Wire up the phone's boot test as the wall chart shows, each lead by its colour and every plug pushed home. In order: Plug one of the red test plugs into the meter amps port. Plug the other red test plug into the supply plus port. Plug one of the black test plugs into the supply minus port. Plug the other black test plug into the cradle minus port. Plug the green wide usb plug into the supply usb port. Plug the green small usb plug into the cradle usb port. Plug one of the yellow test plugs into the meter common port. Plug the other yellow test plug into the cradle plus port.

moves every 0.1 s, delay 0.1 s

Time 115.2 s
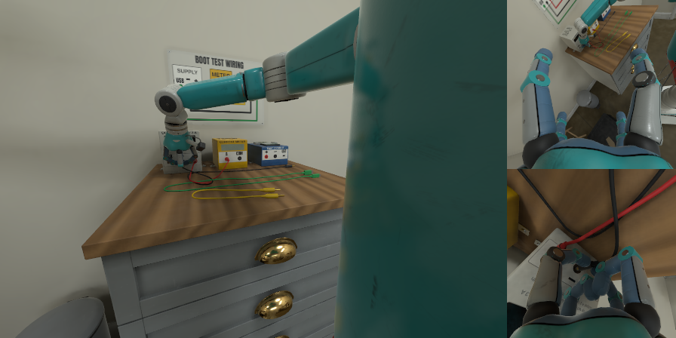C513 R439527389484590541407500464006t500489611i512500573m500508610r501500572e518469356 L418429241520555581597477492126t500573623i573500623m500427623r427500623e393458157 E442513

R500498504507500503500
R501499503509500503500
R501498503509500503500
R500498504504500502500e501498500
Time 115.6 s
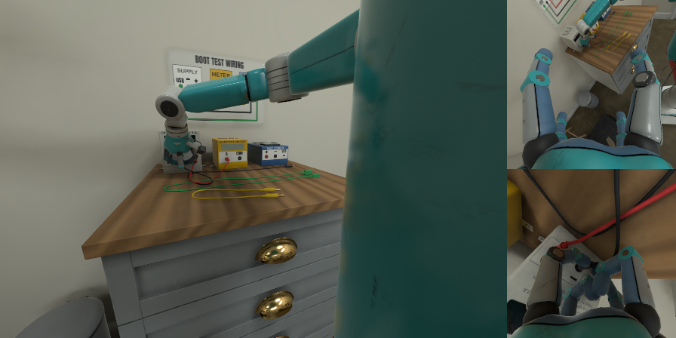C513 R439527390480584551407500464006t500489611i512500573m500508610r501500572e520469356 L418429241520555581597477492126t500573623i573500623m500427623r427500623e393458157 E442513

R500498505499501500500e497498499
R499498506498501499500e496500499
R499498507e496501499
R499498508500500500500e497501500
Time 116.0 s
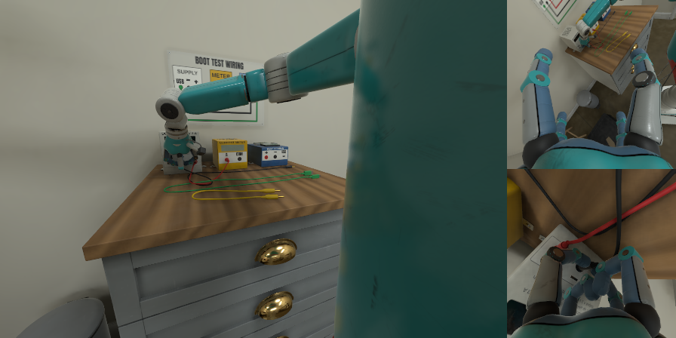C513 R438527391481585549407500464006t500489610i513500573m500508610r501500572e519469356 L418430241520555581597477492126t500573623i573500623m500427623r427500623e393458157 E442513

R499498509e497500500
R498498510
R498499510
R498498509
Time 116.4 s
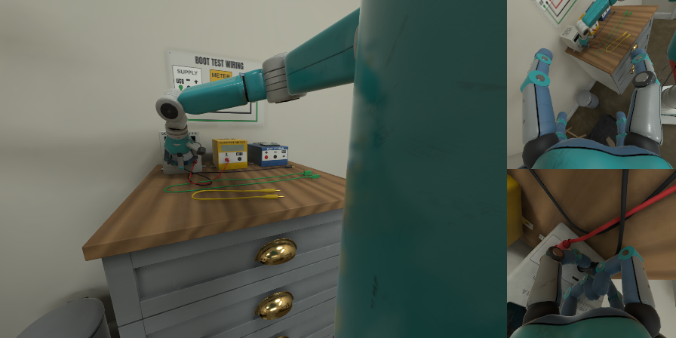C513 R438527392481585549407500464005t500489610i513500573m500508610r501500572e518469356 L418430241520555581597477492126t500573623i573500623m500427623r427500623e393458157 E442513

R498498511r509500495
hold
Rr509500495
Rr509500495
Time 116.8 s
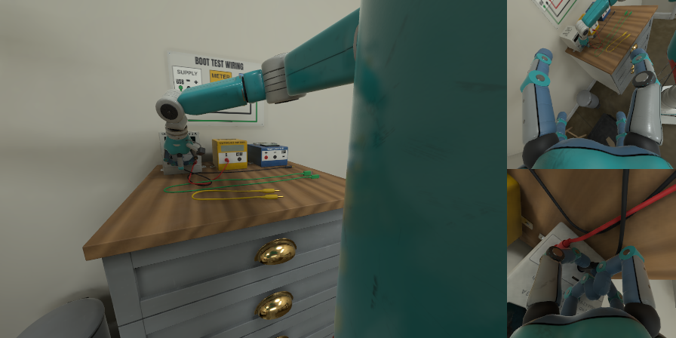C513 R437528393481585549407500464006t500488610i514500572m500508610r502500572e518469356 L418430241520555581597477492126t500573623i573500623m500427623r427500623e393458158 E442513

hold
Rr509500495
R500497508
R500497505
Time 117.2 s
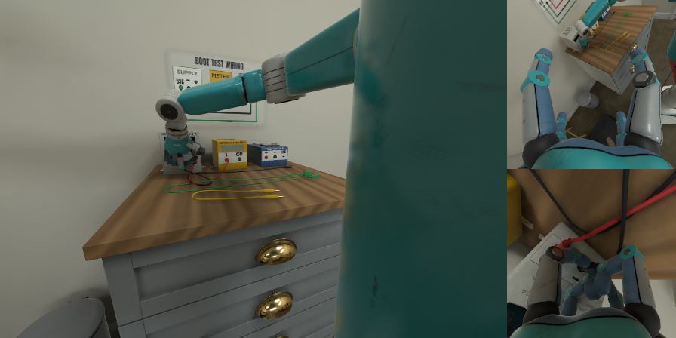C513 R437527392481585549407500464006t500489610i514500572m500508610r502500572e518469356 L418430241520555581597477492126t500573623i573500623m500427623r427500623e393458157 E442513

R501497503r509500495
R502497501
R502497499
R502497499
